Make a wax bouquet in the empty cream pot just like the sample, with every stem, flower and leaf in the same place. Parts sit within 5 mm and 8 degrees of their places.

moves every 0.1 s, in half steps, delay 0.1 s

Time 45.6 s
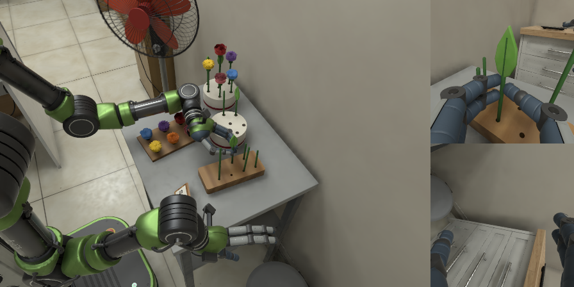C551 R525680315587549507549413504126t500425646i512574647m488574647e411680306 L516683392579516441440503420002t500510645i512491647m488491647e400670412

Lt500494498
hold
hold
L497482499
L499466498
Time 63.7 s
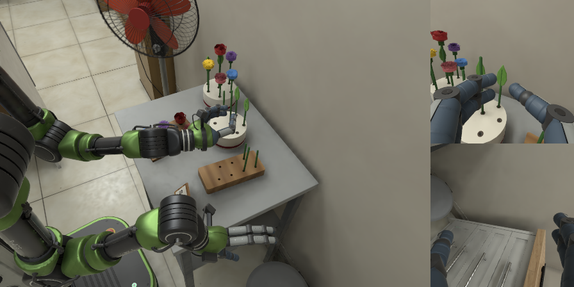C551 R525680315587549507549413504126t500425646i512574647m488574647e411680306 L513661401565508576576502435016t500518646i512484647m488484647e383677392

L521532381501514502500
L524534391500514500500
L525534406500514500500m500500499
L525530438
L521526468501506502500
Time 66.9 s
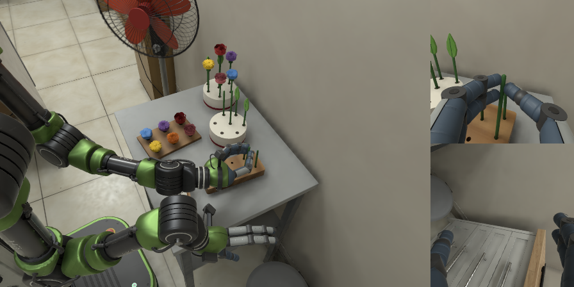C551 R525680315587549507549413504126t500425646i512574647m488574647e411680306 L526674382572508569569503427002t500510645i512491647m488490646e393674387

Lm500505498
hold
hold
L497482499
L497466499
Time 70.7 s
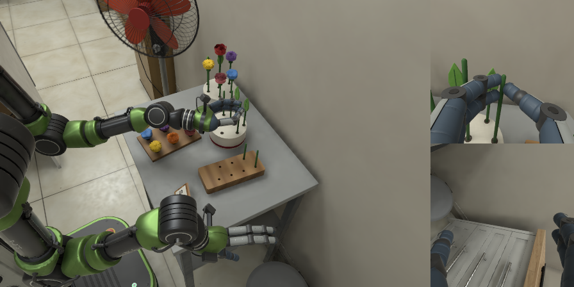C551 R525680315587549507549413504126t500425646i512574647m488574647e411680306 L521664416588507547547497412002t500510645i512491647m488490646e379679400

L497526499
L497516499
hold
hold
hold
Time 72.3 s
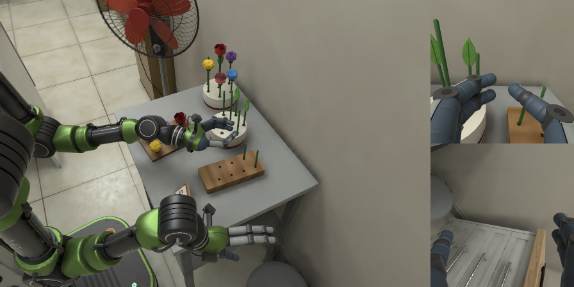C551 R525680315587549507549413504126t500425646i512574647m488574647e411680306 L516674401594510534534501406015t500517646i512484647m488485646e372680399

L517536456501520506500
L512520480
hold
hold
hold
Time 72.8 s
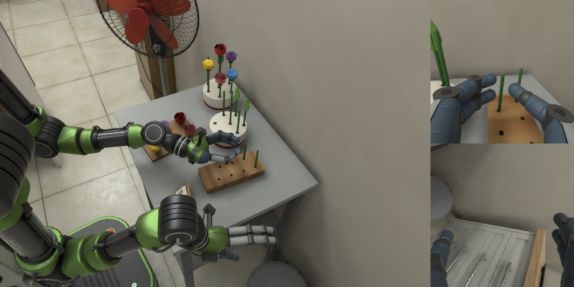C551 R525680315587549507549413504126t500425646i512574647m488574647e411680306 L519680393596513524523503403015t500517646i512484647m488485646e375679399

L505502502
L514506504
L523512508
L527516508
L527514508501500497500
L522510506
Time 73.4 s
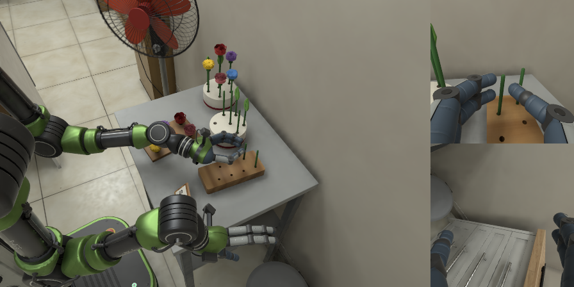C551 R525680315587549507549413504126t500425646i512574647m488574647e411680306 L523683394596513524523503403015t500517646i512484647m488485646e379678399

L514506504
hold
hold
hold
L496500500498500501500t500496500i500505500m500503501
L495500498t500495500i500506500m500504501
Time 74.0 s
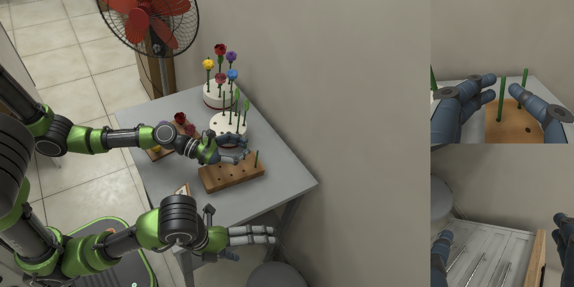C551 R525680315587549507549413504126t500425646i512574647m488574647e411680306 L526684395596512524523503403015t500517646i512484647m488485646e381678399

Lt500495500i500506500m500505500
Lt500495500i500506500m500506500
Lt500495500i500506500m500506500
Lt500497500i500506500m500506500
Lt500498499i500503499m500502499
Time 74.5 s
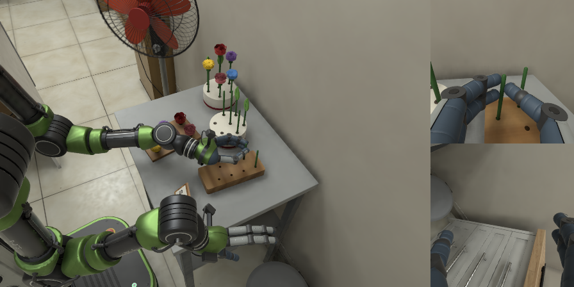C551 R525680315587549507549413504126t500425646i512574647m488574647e411680306 L525684394596513524523503403003t500511646i512491648m488490647e381678399

Lt500494497i500505497m500504497
Lt500492496i500506496m500505497
hold
Lt500497499i500503499m500502499
Lt500501501i500500501m500500501
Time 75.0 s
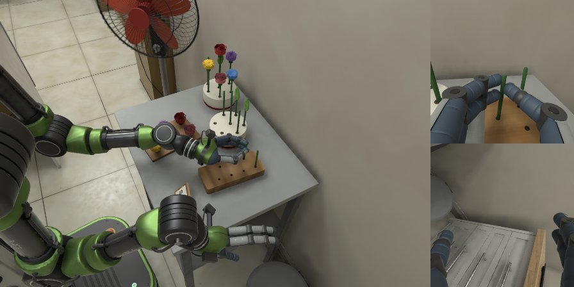C551 R525680315587549507549413504126t500425646i512574647m488574647e411680306 L525684394596513524523503403001t500510645i512492647m488491647e381678399

Lt500502500i500499500m500498500
Lt500503500i500498500m500497500
Lt500504500i500496500m500496500
Lt500507500i500492500m500494500
Lt500504500
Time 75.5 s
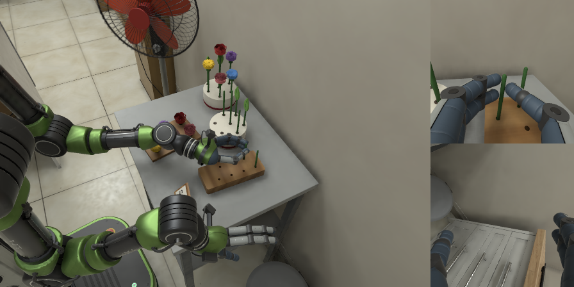C551 R525680315587549507549413504126t500425646i512574647m488574647e411680306 L525684394596513524523503403008t500513646i512489648m488488647e381678399

Li500496499
Li500499499
hold
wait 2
L499498498504502500500t500494500i500505500m500506500
L500496496509502500500
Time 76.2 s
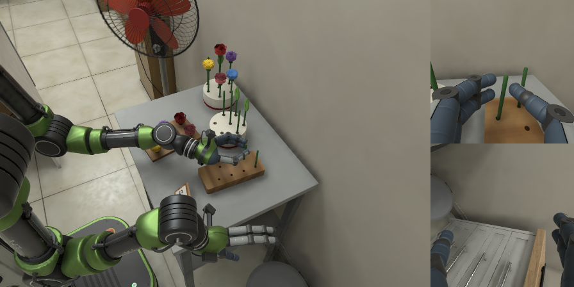C551 R525680315587549507549413504126t500425646i512574647m488574647e411680306 L525684394596513524523503403017t500517646i512484647m488484647e381678399

Lt500494500i500505500m500506500
Lt500494500i500505500m500507500
Lt500494500i500505500m500506500
Lt500499499i500505500m500502499
Lt500497498i500502499m500504498
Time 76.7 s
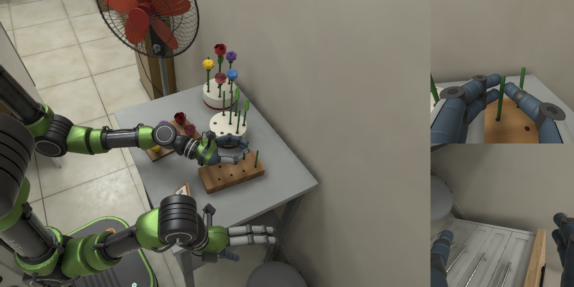C551 R525680315587549507549413504126t500425646i512574647m488574647e411680306 L525684394597512523523506403003t500510647i512490647m488490648e381678399

Lt500493497i500503498m500507497
Lt500490496i500504497m500508497
hold
L497490499t500492497i500505498
L499474498
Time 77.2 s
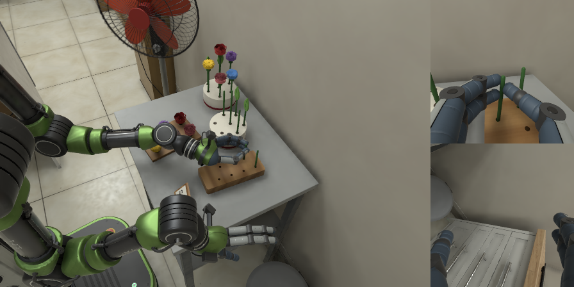C551 R525680315587549507549413504126t500425646i512574647m488574647e411680306 L525684394597512523523506403002t500509646i512490646m488491647e381678399

L497458499
L496450500
L486448512498502501500
L471450534497504502500
L452454558496506500500
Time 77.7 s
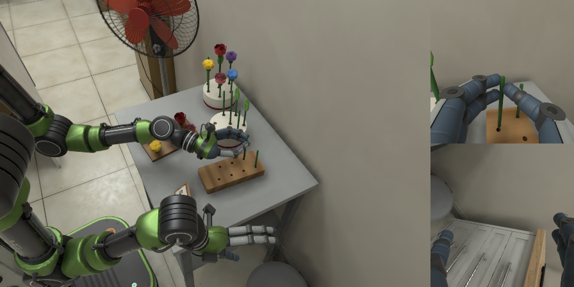C551 R525680315587549507549413504126t500425646i512574647m488574647e411680306 L525675395597512523522506403002t500509646i512490647m488491647e381678399

L437458581494508501500
L431464591493508499500
L433472590493508499500
L443484575493506499500
L460498552496504500500
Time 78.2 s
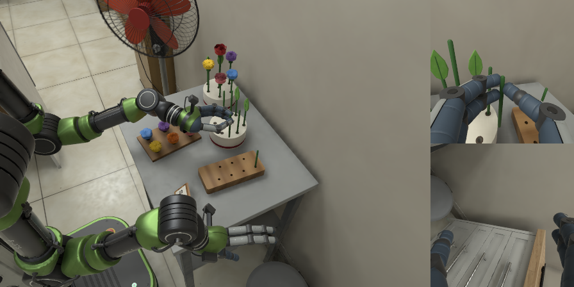C551 R525680315587549507549413504126t500425646i512574647m488574647e411680306 L512668411598514516516502401002t500509646i512490647m488491647e373680401

L477506529
L489506513
hold
hold
hold
L496504497503500501500
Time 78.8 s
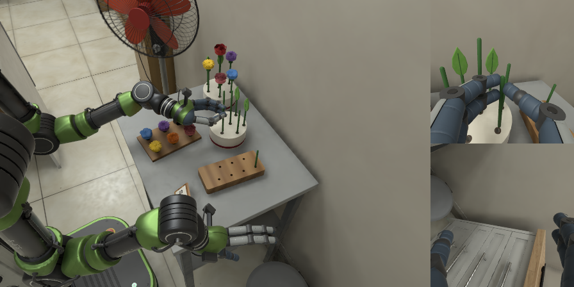C551 R525680315587549507549413504126t500425646i512574647m488574647e411680306 L508668417598514515515500401002t500509646i512490647m488491647e370680402

L496508497506502503500
L498512497
L499512498
L499510498
L497508499
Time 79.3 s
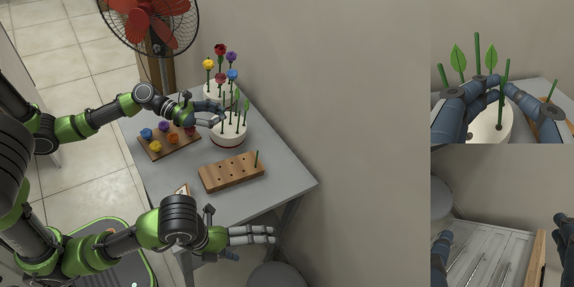C551 R525680315587549507549413504126t500425646i512574647m488574647e411680306 L508671416598515514514503401002t500509646i512490647m488491647e370680402

hold
hold
hold
L498510501503498501500
L498520501
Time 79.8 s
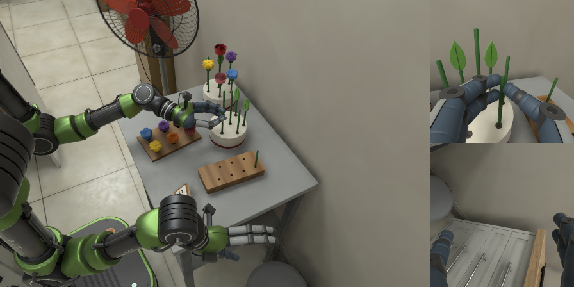C551 R525680315587549507549413504126t500425646i512574647m488574647e411680306 L508672416598515514514503401002t500509646i512490647m488491647e370680402

L497530499
L497532499
L497532499
L497526499
L498516501
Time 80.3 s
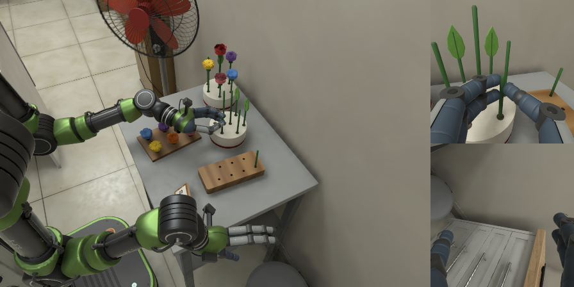C551 R525680315587549507549413504126t500425646i512574647m488574647e411680306 L508678416598516515515504401002t500509646i512490647m488491647e368680401

hold
hold
hold
hold
hold
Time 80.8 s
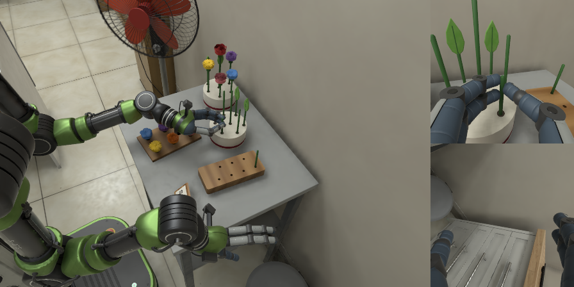C551 R525680315587549507549413504126t500425646i512574647m488574647e411680306 L508680417598516515515504401001t500509646i512490647m488491647e368680401

L497498499t500495498i500505498m500506498
L495498498t500498499i500502499m500502499
L482494496t500501500i500499500m500499500
L469490494t500502500i500498500m500498500
L465486490t500503500i500496500m500496500
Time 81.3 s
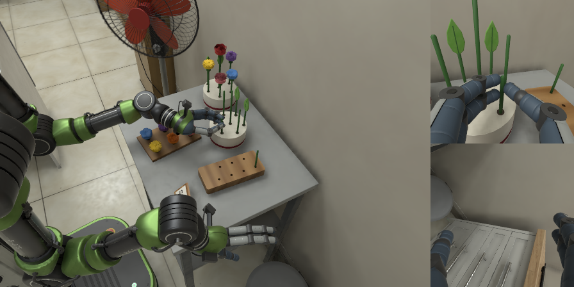C551 R525680315587549507549413504126t500425646i512574647m488574647e411680306 L506679416598516515515504401004t500511646i512489647m488490647e367680401

L468482483499500498500t500506500i500494500m500493500
L490478469496500497500t500506500i500496500
L514476451495500496500m500496499
L540476432494500494500
L559482417494502494500
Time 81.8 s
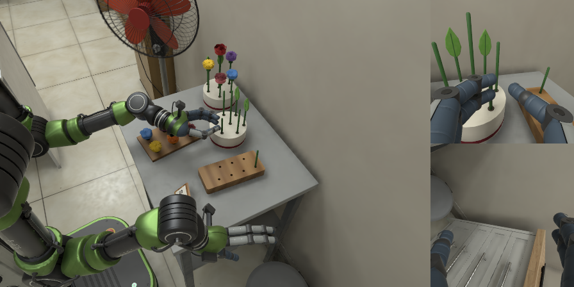C551 R525680315587549507549413504126t500425646i512574647m488574647e411680306 L504675410598514515515502401016t500517646i512484647m488484647e363680400

L571494410494502494500
L577506412495502496500
L576520419496500497500
L570528429
L556530448
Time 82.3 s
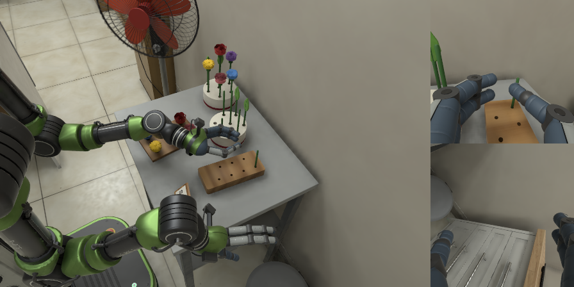C551 R525680315587549507549413504126t500425646i512574647m488574647e411680306 L521677391598512515515498401016t500517646i512484647m488484646e378679399

L540526469m500501500
L523516487
hold
L500500500
hold
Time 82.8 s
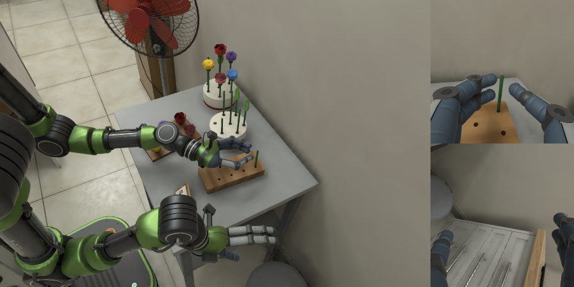C551 R525680315587549507549413504126t500425646i512574647m488574647e411680306 L527680387598512514515498401016t500517646i512484647m488484646e383678398

hold
L505502502
L514508504
L524512505501500497500
L526514506
L526512506
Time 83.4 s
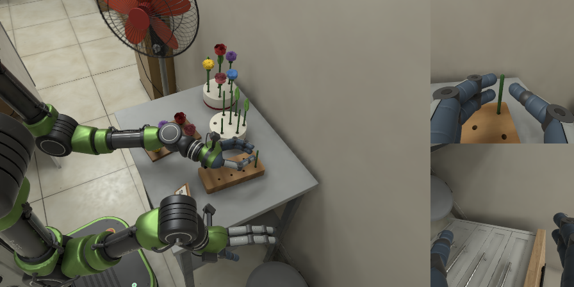C551 R525680315587549507549413504126t500425646i512574647m488574647e411680306 L531682387598511514515498401016t500517646i512484647m488484646e387677398

L521510504
L513506502
L505502502
hold
hold
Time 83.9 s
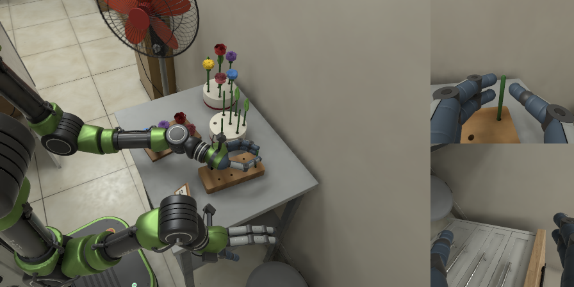C551 R525680315587549507549413504126t500425646i512574647m488574647e411680306 L534684388598511514515498401016t500517646i512484647m488484646e390676398

hold
Lt500494499i500505500m500505500
hold
Lt500494500i500505500m500505500
Lt500495500i500505500m500505500
Lt500496500i500505500m500505500
Lt500499500i500505500m500505500
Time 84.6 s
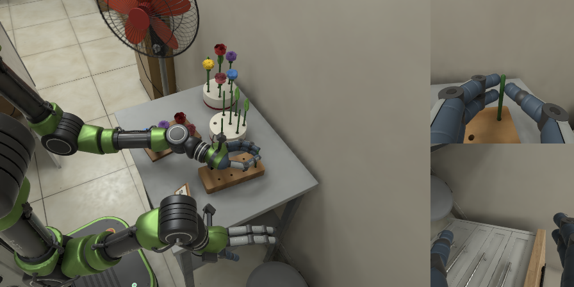C551 R525680315587549507549413504126t500425646i512574647m488574647e411680306 L534684388598511514515498401005t500511646i512489647m488490647e390676398

Lt500497499i500502499m500502499
Lt500493497i500504498m500503498
Lt500492496i500504497m500504497
Lt500492497i500505498m500505498
Li500506498
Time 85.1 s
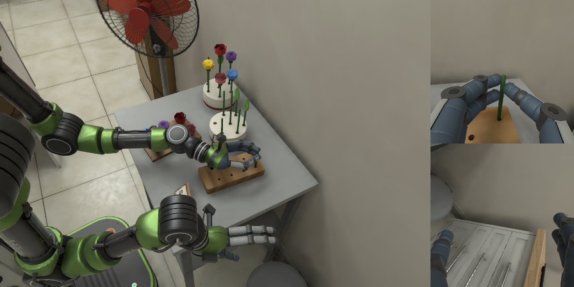C551 R525680315587549507549413504126t500425646i512574647m488574647e411680306 L534684388598511514515498401002t500510645i512491647m488491647e390676398

hold
Lm500506498
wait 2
L497480499
L496462500
L491446500
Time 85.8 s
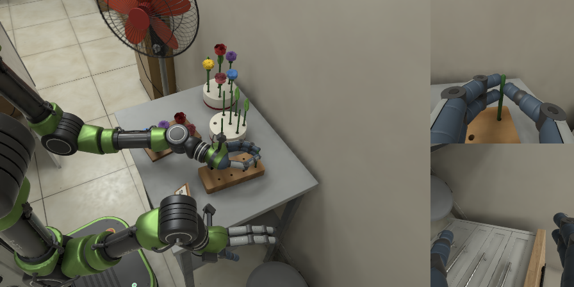C551 R525680315587549507549413504126t500425646i512574647m488574647e411680306 L534683388598511514515498401002t500509646i512491647m488491647e390676398

L482444501
L454446500
L426448507501500502500
L402456525
L395462549501500502500
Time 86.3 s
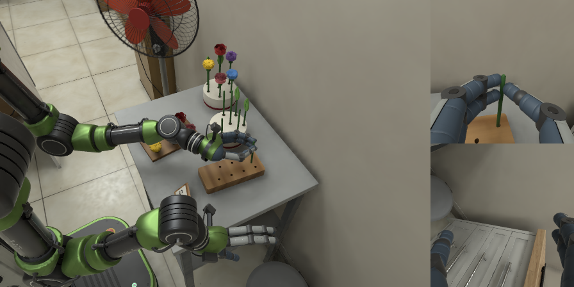C551 R525680315587549507549413504126t500425646i512574647m488574647e411680306 L528673388598511514515498401001t500509646i512491647m488491647e384677399

L400472576
L415476598501500502500
L432482613
L446488621
L460496623
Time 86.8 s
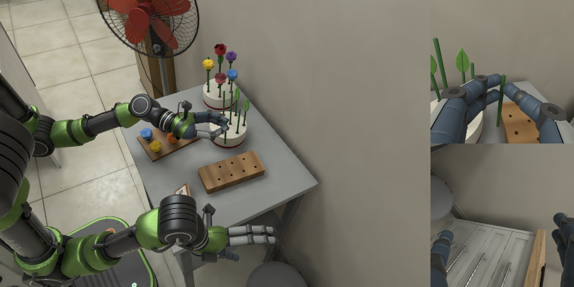C551 R525680315587549507549413504126t500425646i512574647m488574647e411680306 L508667404598513514514499401001t500509646i512491647m488491647e368680400

L471502617501500502500
L481510590
L490514560
L496514530
L497506511
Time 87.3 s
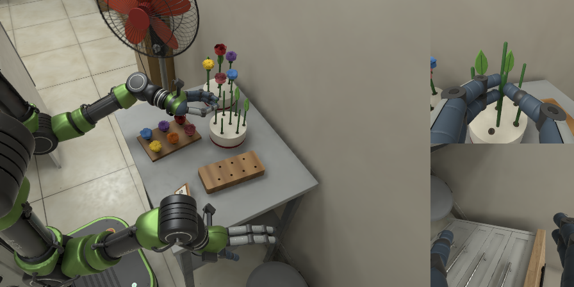C551 R525680315587549507549413504126t500425646i512574647m488574647e411680306 L502668426598514514514500401001t500509646i512491647m488491647e368680402

hold
hold
hold
L497506499500498500500
L497510499
L497514499
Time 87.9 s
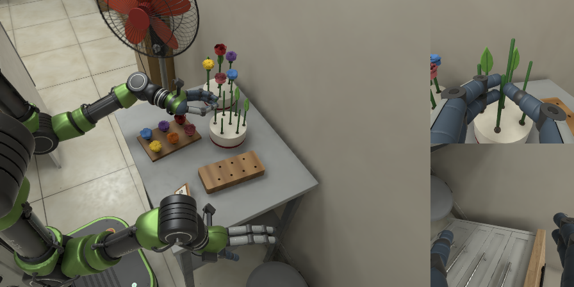C551 R525680315587549507549413504126t500425646i512574647m488574647e411680306 L502670428598514515515500401001t500509646i512491647m488491647e367680402

L497512499
L497510499
L497508499
hold
hold
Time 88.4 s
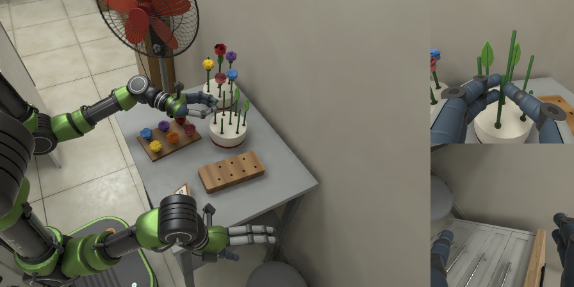C551 R525680315587549507549413504126t500425646i512574647m488574647e411680306 L502672428598514515515500401001t500509646i512491647m488491647e367680402

hold
L500508500501500502500
L500516500
L499528498
L497534499
L497532499
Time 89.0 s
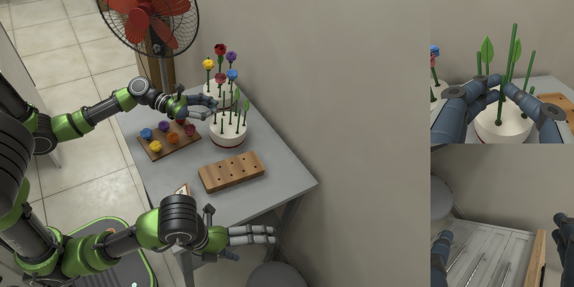C551 R525680315587549507549413504126t500425646i512574647m488574647e411680306 L502675427598515515515500401001t500509646i512491647m488491647e366680402

L498526501
L497516499
hold
hold
hold
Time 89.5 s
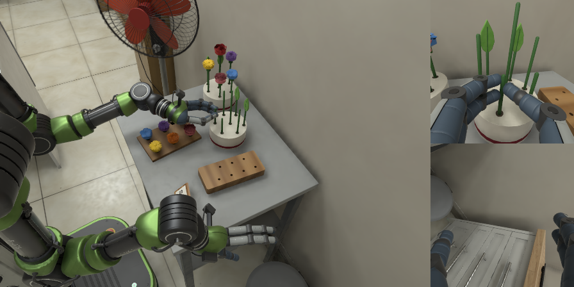C551 R525680315587549507549413504126t500425646i512574647m488574647e411680306 L502680427598515515515500401001t500509646i512491647m488491647e366680402

Li500507497
hold
Lt500497499i500503499m500503499
Lt500499500i500500501m500500501
L490496499t500501500i500498500m500498500
L480494497t500503500i500497500m500497500
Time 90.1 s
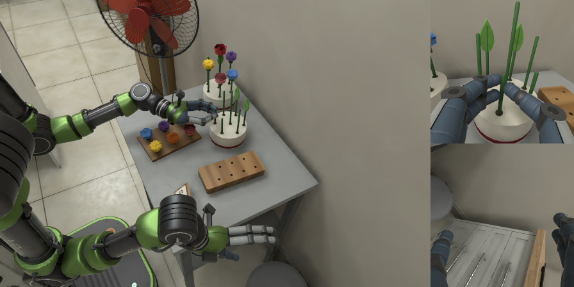C551 R525680315587549507549413504126t500425646i512574647m488574647e411680306 L502680427598515515515500401003t500510646i512490648m488490647e366680402

L472490495t500504499i500496499m500496499
L470490496t500508500i500492500m500492500
L475490496t500515500i500485500m500485500
Lt500520500i500481500m500481500
hold
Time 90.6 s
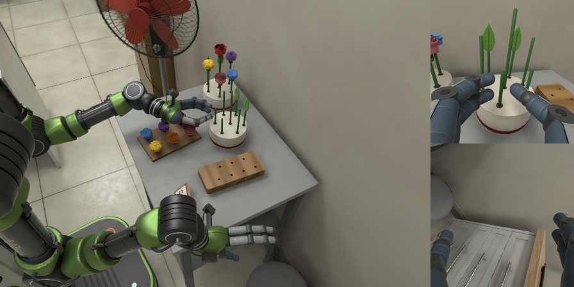C551 R525680315587549507549413504126t500425646i512574647m488574647e411680306 L497678427598515515515500401026t500522646i512479647m488479647e362680400

hold
hold
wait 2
R497492499e500494500 L498492501e503494501
R497482499e500482500 L498482501e503482501
R497466499e500468500 L498468501e501468502
